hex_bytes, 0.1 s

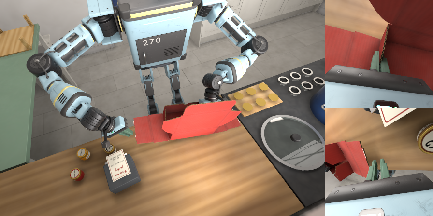R -204 726 351, 45 89 11, -86 47 -20, 10. L 194 765 420, -2 80 -60, -96 -17 -21, 2. Base. Camera 1629, -5 83 56, 100 6 0

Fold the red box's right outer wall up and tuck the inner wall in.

80475B83E800800800E888008018008127F780CFFF800800800
